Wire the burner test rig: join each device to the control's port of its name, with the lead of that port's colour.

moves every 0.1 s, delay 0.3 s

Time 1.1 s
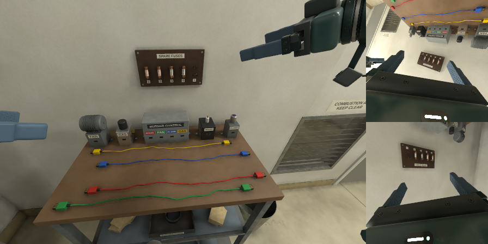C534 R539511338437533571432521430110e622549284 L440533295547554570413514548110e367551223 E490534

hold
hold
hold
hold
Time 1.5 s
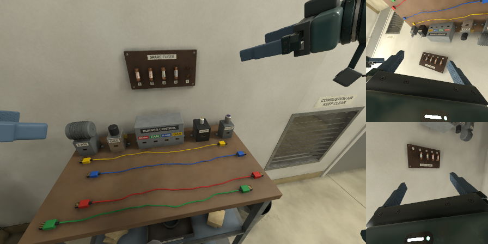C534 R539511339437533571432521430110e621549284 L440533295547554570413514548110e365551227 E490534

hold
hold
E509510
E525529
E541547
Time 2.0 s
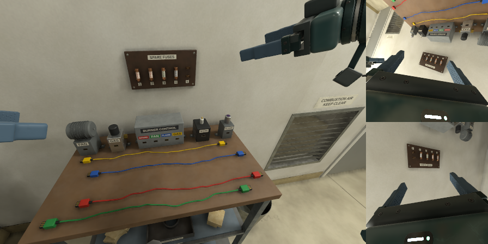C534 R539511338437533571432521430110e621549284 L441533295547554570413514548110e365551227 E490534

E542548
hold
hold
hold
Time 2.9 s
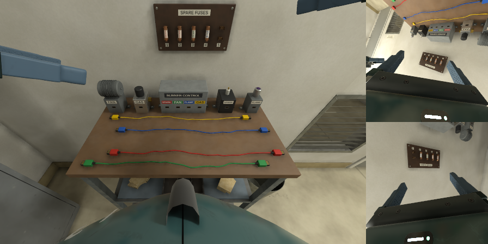C546 R557507332450533580421521443110e629544264 L453529306558554561423514562110e367547252 E500546

R501512505497498496460 L498514510498502505460
R502522510495497492460 L495525519497504510460
R503530513493495489460 L493535527496505514460
R504535514492494488460 L492541532496506517460
R504537515491494487460 L492544533495506518460
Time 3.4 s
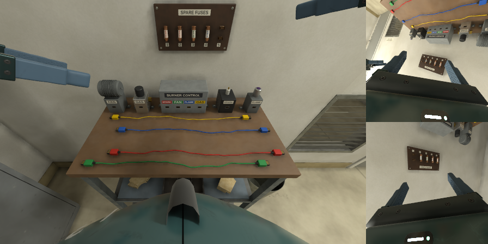C546 R558511334451539578424523440091e629545265 L452534310556560558424510564090e368548254 E500546

R504537515492494487467 L491543533495506518500
R504536515492494486500 L491543533495506518500
R505537515491494486500 L491543533495506518500
R505536515491494487500 L491542532495506517500
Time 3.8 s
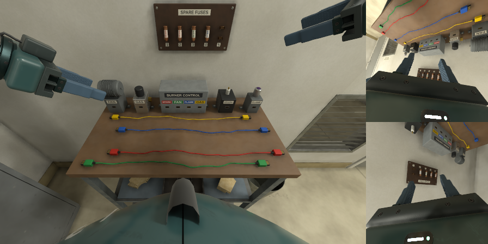C546 R559526340453556568434529431055e627547268 L449552323544576548429496571054e372554265 E500546

R505535514492494487500 L491537529495506517500
R504535513492494486500 L492532524495506518500
R504535512491494486500 L493525518495506518500
R504535511491494487500 L494520514496506518500
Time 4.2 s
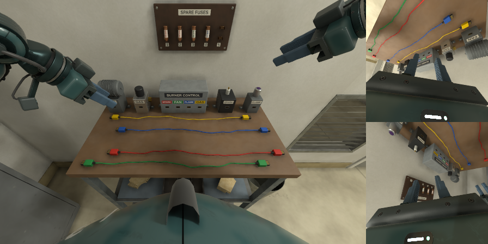C546 R561541346459572556447531421040e624550273 L445569336528588538439485578041e379559275 E500546

R504535510492494487500 L494517513496506517500
R505534510492494486500 L495516512495506517500e512488518
R505534510492494486500 L495516512495506518500e510480517
R504533511492495487500 L494516512495507518500e510478516
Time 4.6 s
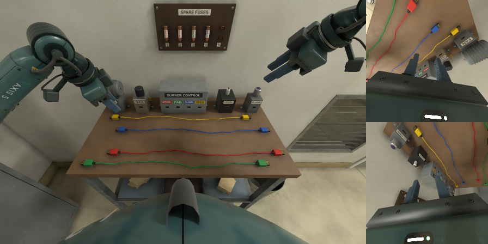C546 R563556351470585543460530413040e620551279 L442578343507595530451477584041e385559284 E500546

R504533511491495487500 L494516511495507517500e512479516
R505533511491494486500 L494516512495506517500e514482516
R505533511492494486500 L494516512495506517500e516484516
R505533511492494487500 L495516512495506517500e519484517
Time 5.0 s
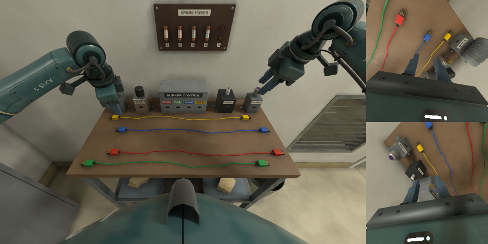C546 R565570355485594530473526407040e614553286 L440585348485596523466473590041e390551291 E500546

R505533510492494487500 L495515512495507517500e519481516
R505532511492494487500 L494515513495507517500e522488516
R506531511493495488500 L492516514496506516500e520498513
R506531513494495489500 L489518515496505515500e520503512
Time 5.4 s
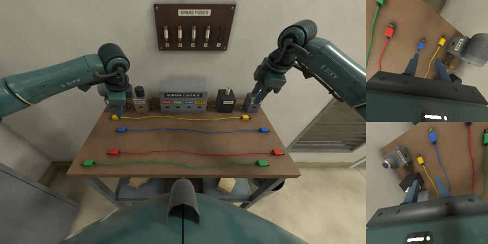C546 R567584360501598518487518403040e608554292 L437592353463591518482474595041e397543298 E500546

R507531513495496491500 L485521516496505513500
R507526513496497493500 L483520517497504510500
R506520509497498495500 L485518513498503507500
R503513507498498497500 L490511509499502505500
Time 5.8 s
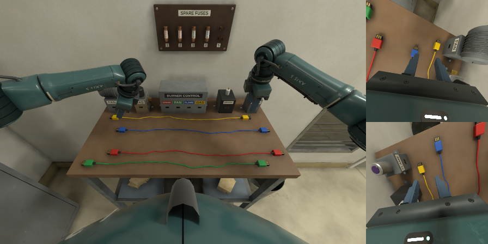C546 R569598365516598509496510401040e600556297 L433599359445582516495477597041e405544303 E500546

R501506503 L496505505
hold
hold
hold
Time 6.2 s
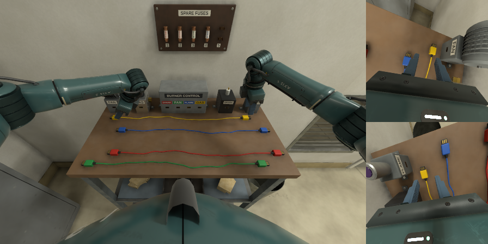C546 R571604368521598506499507400040e597557299 L428605363439578516499480598041e408546304 E500546

hold
R500509504500500500495 L495505506501501497494
R499518508500499500489 L489511513503502494491
R500527509500498500500 L483518516503502494500
R502529507 L483521515502502495500
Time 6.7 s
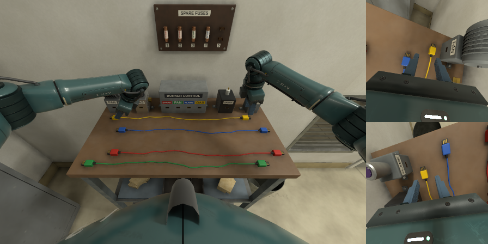C546 R571605368520598507499507400039e596558300 L428605364441579517500479598035e407546304 E500546

R505526504 L485520510501501497500
R504519502 L489517506
R502513500 L491514504
R502508499500500499496 L493511503500500500493
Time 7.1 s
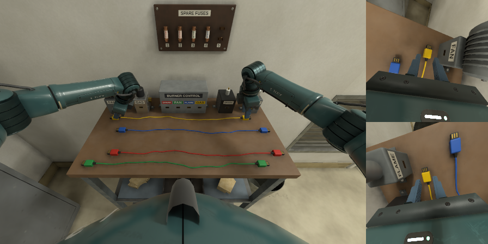C546 R572616371520598507501507400029e594561300 L421613370447582520500476597032e404550302 E500546

R501503495501500499500 L496507502500501499500
R500500490501500498500 L498504500499501497500
R500499487501500494500 L499501496497502493500
R499499486501501490500 L500501494495502489500
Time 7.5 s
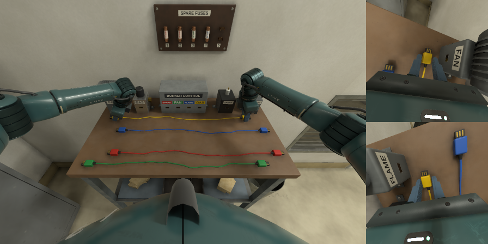C546 R572620370521597507501507400025e594563299 L418618371447583521501476597025e404552301 E500546

R499499489501501489500 L501501494494502489500
R499499493500501490500 L501501495495502492500
R500499497500501494500 L501501497498501495500
hold
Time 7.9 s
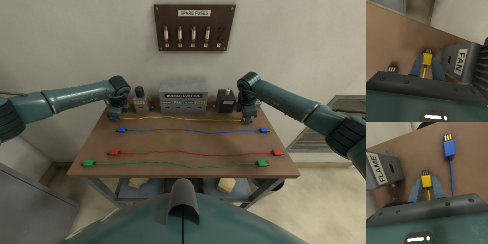C546 R572619365532594509501509400025e596563298 L418619369459590516500482598025e400551299 E500546

L500500500500500500500
R500500500500500500475 L500500500500500500475
L500500500500500500500
hold
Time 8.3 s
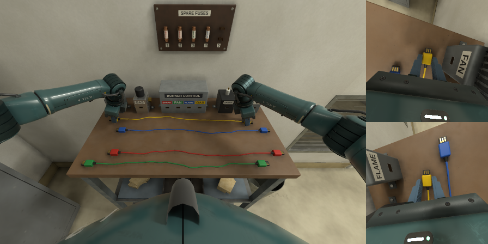C546 R572619364537592509501509400025e595563299 L418619368463592515501484599025e399551298 E500546

hold
hold
hold
R499496500 L501496500
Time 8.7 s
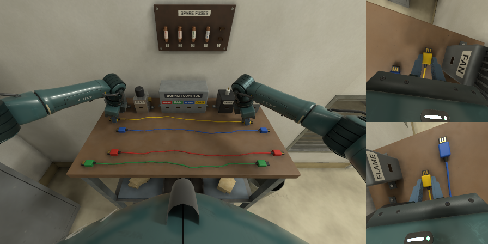C546 R572619364537592509501509400021e595563299 L418619368463592515501484599022e399551298 E500546

R498492499500499500500 L502491499
R494486499500497500500 L504486499499503500500
R491484500499494500500 L506484499499506501500
R487485501499490500500 L509485499499511501500
R484490501499485499500 L509489499499515501500
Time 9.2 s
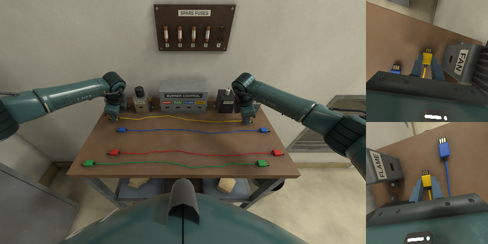C546 R571616364537592509502509400021e596562299 L419616368463592515502484599022e399550298 E500546

R482493501499482499500 L510492500499518501500
R480493502499481499500 L510494500499519502500
R480494502499481499500 L511494500498520502500
R481494501499481499500 L511493500498520501500
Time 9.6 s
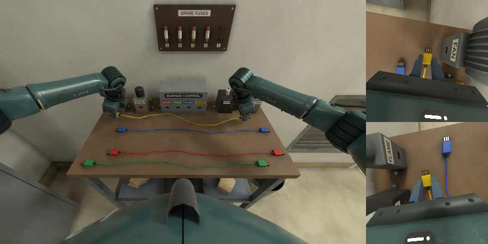C546 R565611365536592515522508403021e595560300 L423611368465591521521486597022e397547297 E500546

R481494501499481500500 L511493500499520501500
R481494501499481500500 L511494499499519501500
R481494502499481499500e498499502 L510494499499519501500
R480495502499481499500e497501502 L511494500498519501500
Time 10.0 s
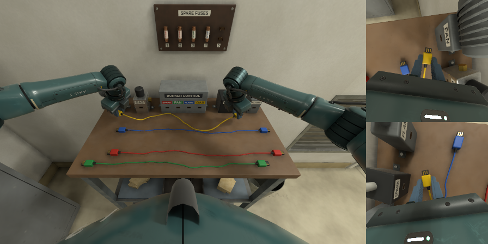C546 R557609365531592523548506412021e594558301 L427608368470591528549489587022e395546296 E500546

R477496501499481499500 L512495500498519502500
R475497501499481499500 L514497500499519502500
R472499501499481499500 L515499498499520501500
R470500501499481500500 L516501498499520501500
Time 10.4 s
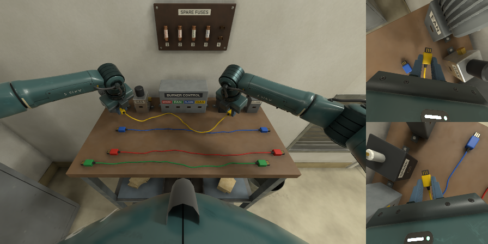C546 R548606366525592530570504428021e593557302 L432605368477592533570492571022e394544295 E500546

R469501501499481500500 L516501498499520501500
R470501501499481500500 L517501498498519502500
R469501500500481499500 L517501498498519502500
R469501500500481499500 L518501498498520501500e502495502
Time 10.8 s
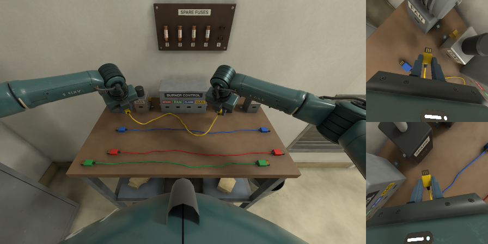C546 R536606366517592534587503450021e589557304 L439605367485592537588495548022e393544295 E500546

R469502501499481499500 L517502498499520501500e501497501
R471502502499481499500 L516501500499519501500
R477504504499482500500 L513504503499518501500
R484507507499483500500 L509507506499517501500
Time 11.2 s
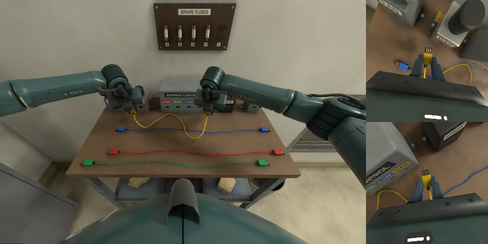C546 R523606366508592537597501476021e583556306 L445605366494593537598498521022e394542295 E500546

R492508508500488500500 L505508507499513501500
R497508506500492500500 L502508506499508501500
R500506504 L500506504
hold
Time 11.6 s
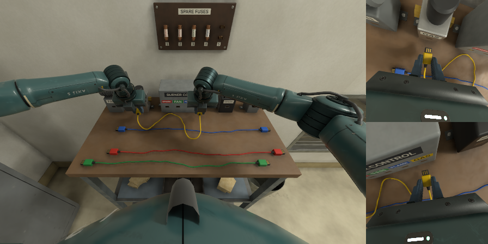C546 R516608368500593537600500499021e580557307 L450608368501593536600500498022e396543297 E500546

R500501500 L500501500
hold
hold
hold
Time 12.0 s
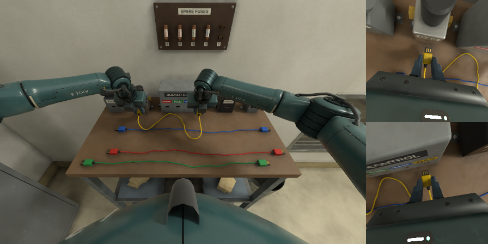C546 R516610369499593537600501502021e580557307 L450609369502593536600500495022e396544297 E500546

R500500500
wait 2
R502500503500500501500 L499501503500500496500
R504500506500500503500 L497501507499500492500
R505501509500500505500 L495502509499500490500
R504501510501500505500 L496501510500500491500
R503500509 L497501509500500494500
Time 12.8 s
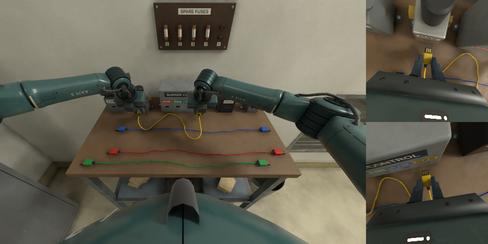C546 R516610370498593537600501502021e580557307 L449610370505593536600497495022e395545296 E500546

R501500508 L500500509
R500499509501500500500 L501499509501500500500
R501500512502500500500 L500500510502500500500
R500500515503500500500 L500500514503500500500
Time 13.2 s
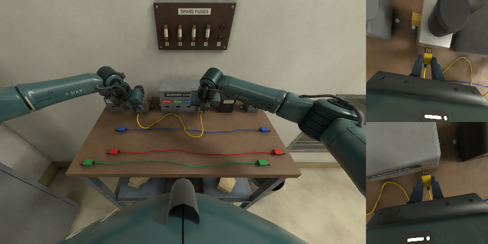C546 R518610374493592538600507502021e581558307 L448610374515593535599486495022e395547296 E500546

R500500515503500500500 L500500515503500500500
R500500518504500500500 L500499517504500500500
R500500518 L500499516
R500500512 L500499513
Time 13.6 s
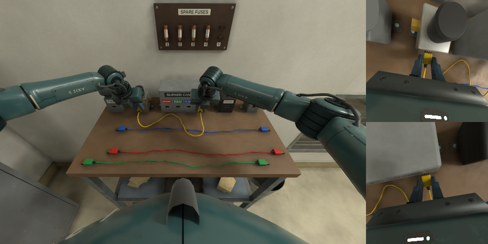C546 R518610377493592537600506502021e579558309 L448610377514593535599487495022e397547298 E500546

R500500509503500501500 L500499510503500499500
R500500503502500501500 L500500505502500499500
R500500499500500501500 L500500500500500500500
R500500498 L500500499500500500500
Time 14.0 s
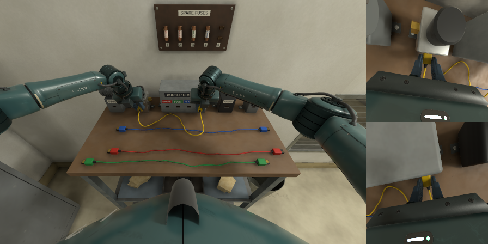C546 R518610378493592537600506502021e579558309 L448610378514593535599487495022e397547298 E500546

hold
hold
hold
hold
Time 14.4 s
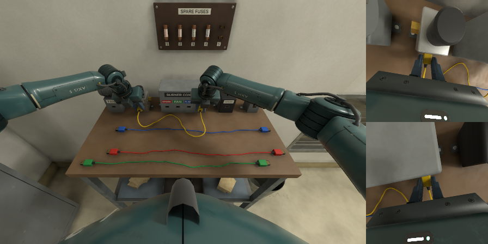C546 R518610376493592538600507502021e580558307 L448610376514593535599486495022e396547297 E500546

L500500499
L501500498
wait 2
R500500499500500499512 L501500498499500500511
hold
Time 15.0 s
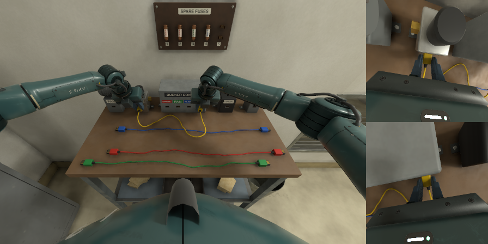C546 R518610376493592538600507502021e580558307 L448610376514592535599487495022e396547297 E500546

L500499499
R500498500 L499497500
R501493499 L498492499
R502487496500501501507 L498486496501499500508
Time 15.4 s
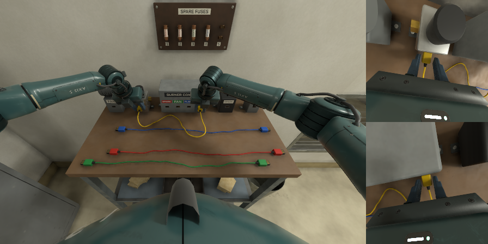C546 R518610376493592538600506502033e580557307 L448610376514593535599487495033e396547297 E500546

R507484491500504501500 L497484491501496500500
R512485486500508500500 L496486487500491500500
R518490483500513500500 L496491483499487500500
R523495481500517500500 L496495480499483501500
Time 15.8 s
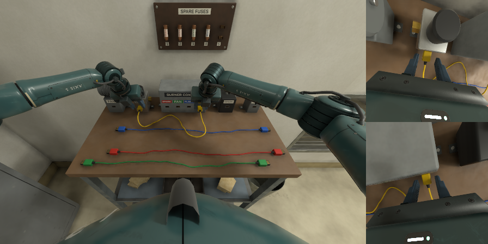C546 R519606374493592538600507500040e582556307 L447605374513592536599487498041e394545295 E500546

R526498479500519500500 L496498479499481501500
R526499478500519500500 L495499479499481501500
R526499478500518500500 L495499479499481500500
R526498478500519501500 L495499478499481500500
